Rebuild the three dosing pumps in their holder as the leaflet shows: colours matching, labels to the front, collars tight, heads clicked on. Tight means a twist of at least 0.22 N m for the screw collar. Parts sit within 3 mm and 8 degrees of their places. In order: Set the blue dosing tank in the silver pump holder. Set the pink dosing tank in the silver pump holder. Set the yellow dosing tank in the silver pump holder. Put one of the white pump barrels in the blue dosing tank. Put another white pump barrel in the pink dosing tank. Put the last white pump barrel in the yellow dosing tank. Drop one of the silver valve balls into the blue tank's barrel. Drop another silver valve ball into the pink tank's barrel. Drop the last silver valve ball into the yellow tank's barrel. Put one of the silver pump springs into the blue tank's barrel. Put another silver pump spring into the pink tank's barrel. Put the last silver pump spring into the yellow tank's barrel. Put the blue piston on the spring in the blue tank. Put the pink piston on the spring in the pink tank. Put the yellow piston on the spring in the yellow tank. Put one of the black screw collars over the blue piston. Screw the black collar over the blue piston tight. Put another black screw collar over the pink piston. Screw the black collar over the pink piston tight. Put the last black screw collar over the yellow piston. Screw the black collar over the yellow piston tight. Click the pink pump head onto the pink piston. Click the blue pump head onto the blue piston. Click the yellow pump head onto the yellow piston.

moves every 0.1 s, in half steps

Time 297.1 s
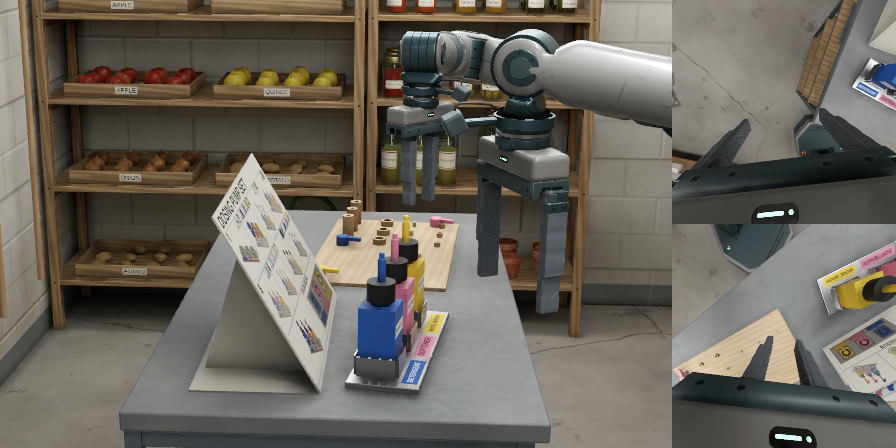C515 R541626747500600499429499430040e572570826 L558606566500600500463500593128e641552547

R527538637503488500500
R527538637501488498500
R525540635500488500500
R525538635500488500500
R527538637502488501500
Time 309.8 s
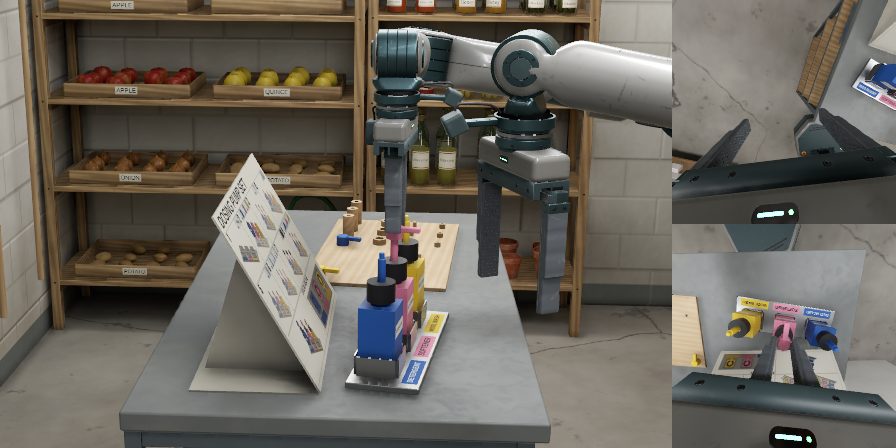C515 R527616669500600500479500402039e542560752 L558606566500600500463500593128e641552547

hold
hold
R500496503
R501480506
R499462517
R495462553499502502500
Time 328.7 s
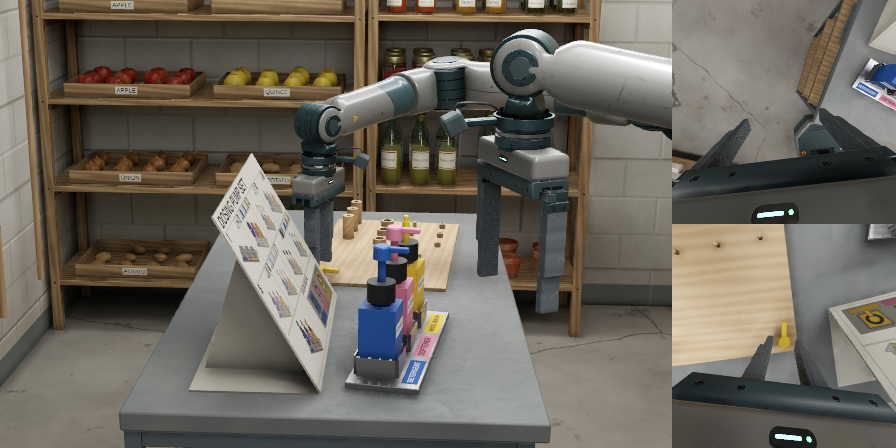C515 R495658755500600500457500410040e559581811 L558606566500600500463500593128e641552548

R503518500
R503512500499502502500
hold
hold
hold
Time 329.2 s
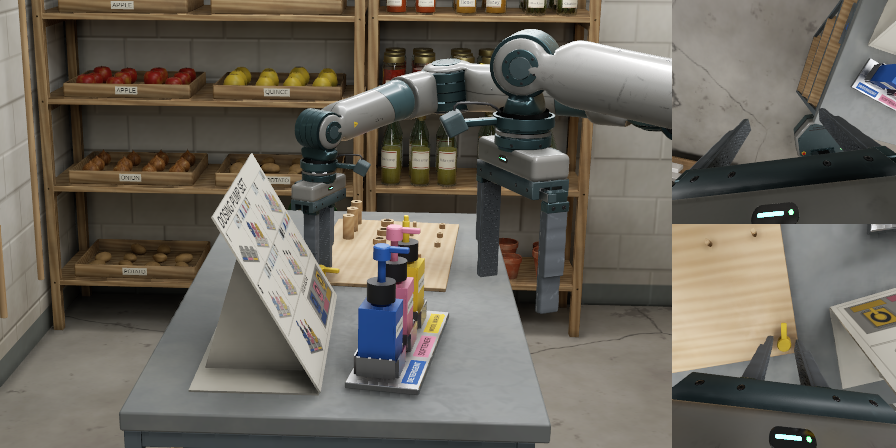C515 R495661755500600500454500411040e560582811 L558606566500600500463500593128e641552548

R503498500500500500460
hold
hold
hold
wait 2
R501480498
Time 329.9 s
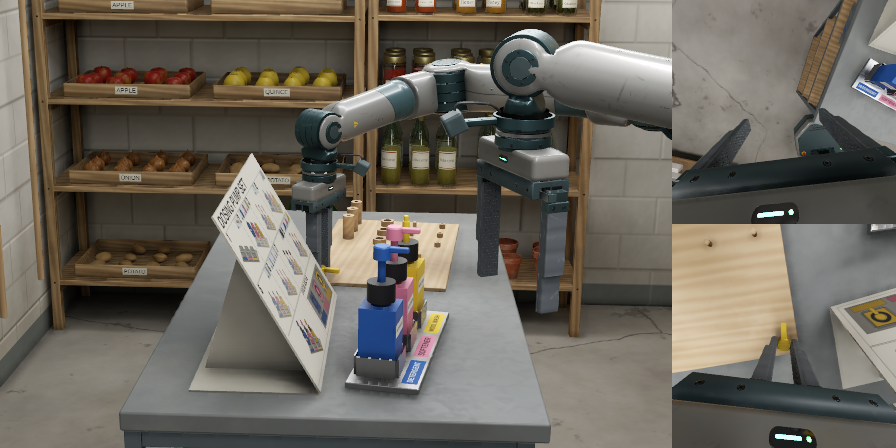C515 R495661755500600500454500411024e560582811 L558606566500600500463500593128e641552548

R501458498
R503422497
R505394494
R510374488
R514366480
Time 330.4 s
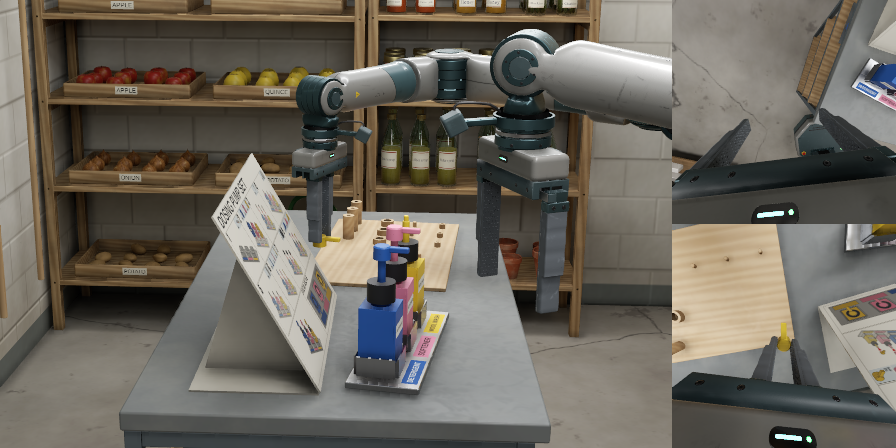C515 R496643754499600500454499411024e560577812 L558606566500600500463500593128e641552548

R520368473501498498500e488448480
R525372461e486446476
R534380447
R542390434500498500500
R554410420500496500500
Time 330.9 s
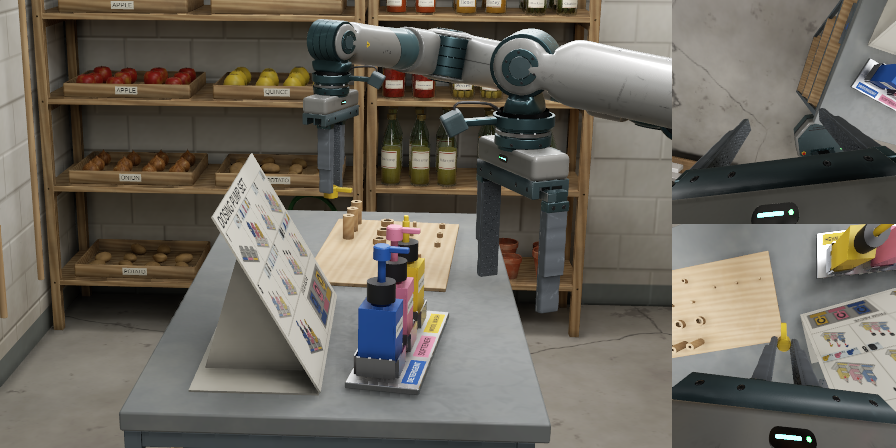C515 R502618744499600500455500411024e558566808 L558606566500600500463500593128e641552548

R560428407
R566450396500496497500
R569466389500496497500
R572480386500494497500e470478436
R572486386
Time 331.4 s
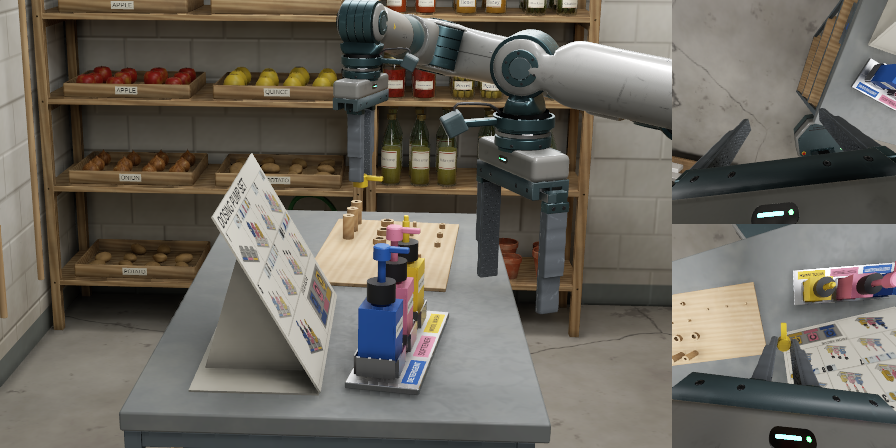C515 R515609722500600500458500409024e553561798 L558606566500600500463500593128e641552548

R574490387500496500500
R574494387500496500500
R568494393498496499500
R562494404498496499500
R547494428
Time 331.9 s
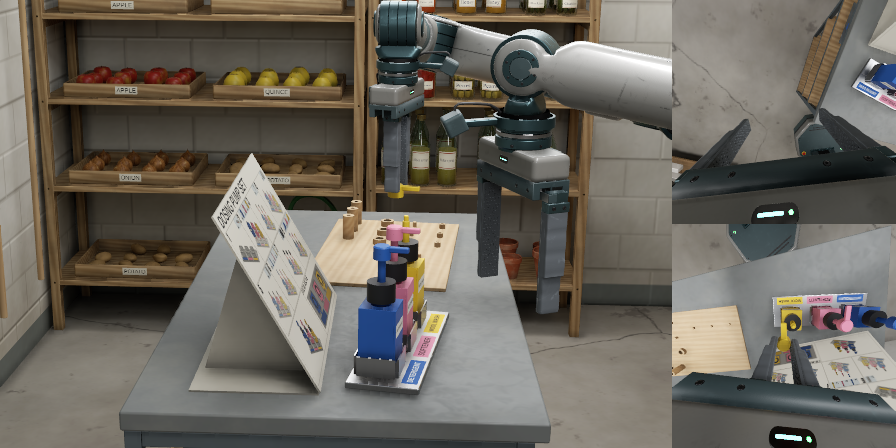C515 R528608701500600501460500408024e547557782 L558606566500600500463500593128e641552548

R534496450
R519496474
hold
hold
R502498501500498500500
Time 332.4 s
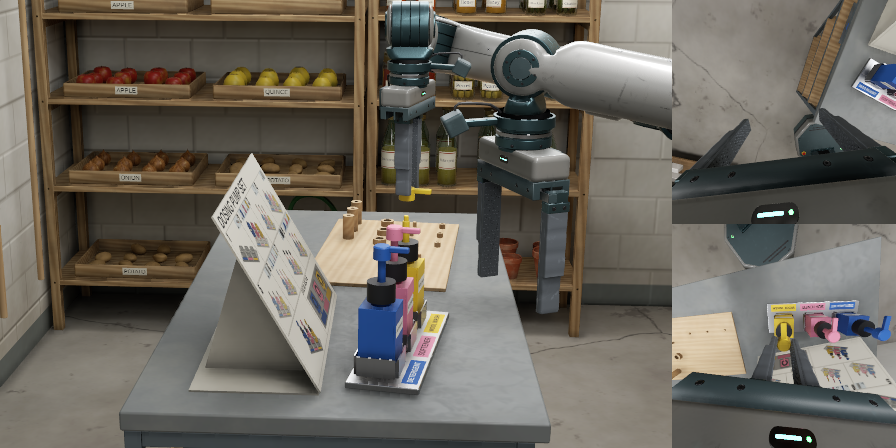C515 R533608695500600500461500408024e546556777 L558606566500600500463500593128e641552548

hold
hold
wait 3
R502500504
hold
hold
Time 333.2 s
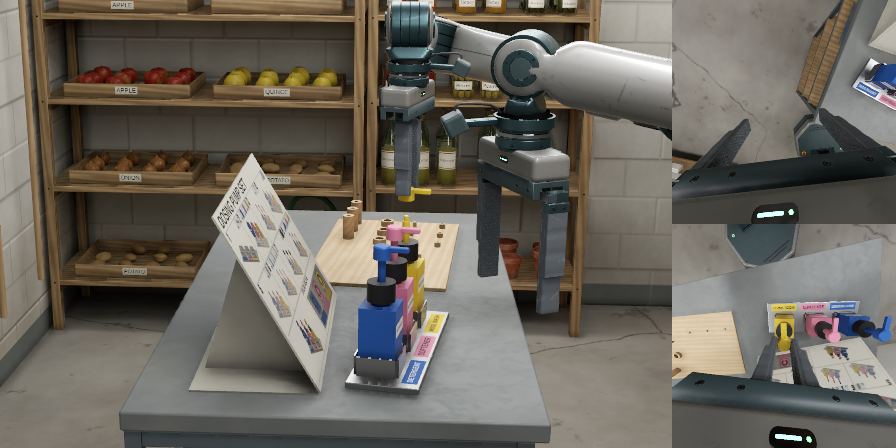C515 R532608695500600500462500408024e546556777 L558606566500600500463500593128e641552548

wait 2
R502506501
R502516501
R503526503
R503530503
R502530501
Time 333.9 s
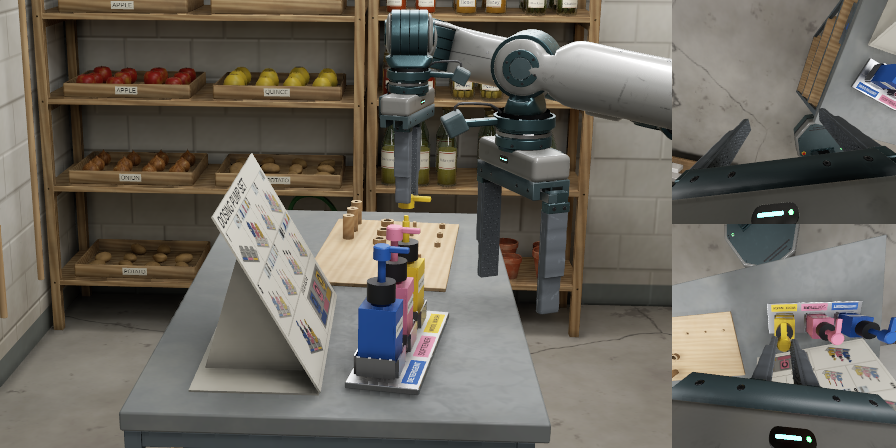C515 R532612695500600500462501408024e546558778 L558606566500600500463500593128e641552548

R502526501
R502524501
R503522500
R503522500
R502524501e497508500
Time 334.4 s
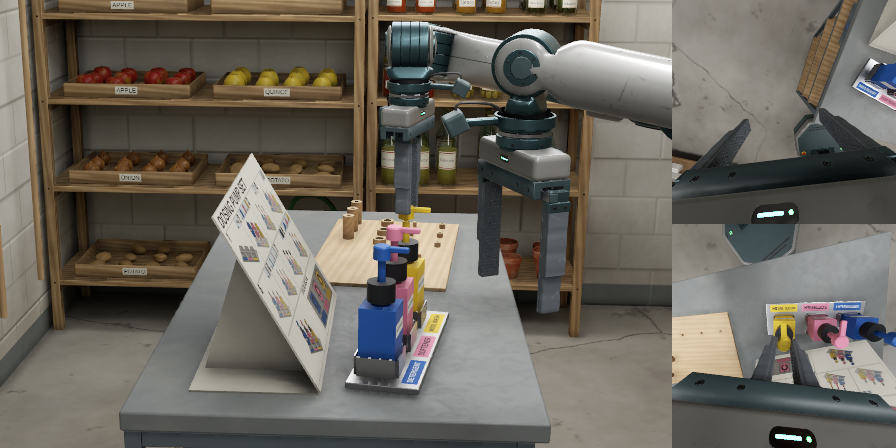C515 R533616695500600500462500408024e545561778 L558606566500600500463500593128e641552548

R500524503
R500520503500500500500
hold
hold
hold
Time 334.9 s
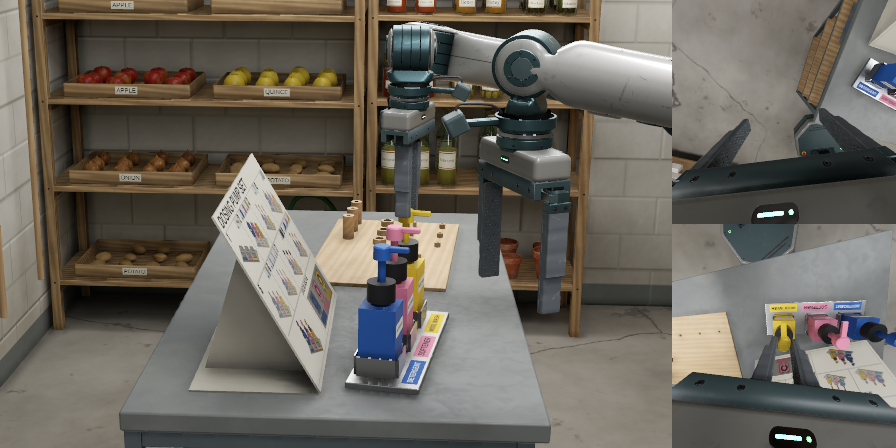C515 R532617695499600500462500408024e545561778 L559606566500600500463500593128e640552547

R502508504
R502500504
R503494503
R503488503
hold
hold
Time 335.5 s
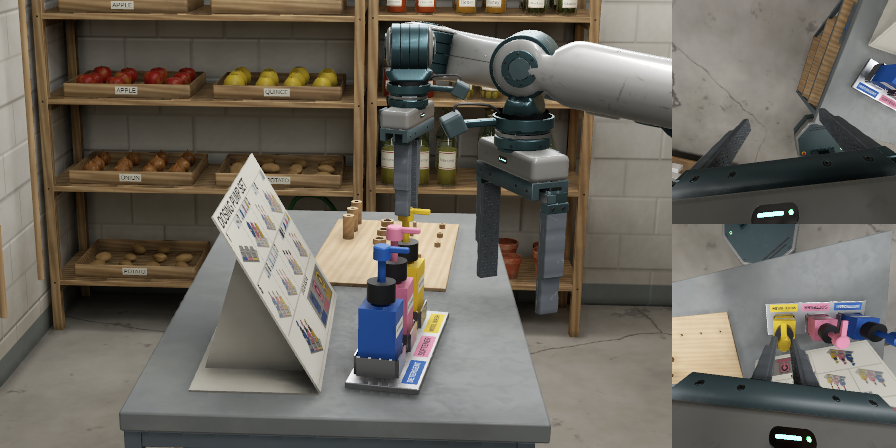C515 R532616695500600500462500408024e545560778 L558606566500600500463500593128e641552547

hold
hold
hold
R502500501
R502504501
hold
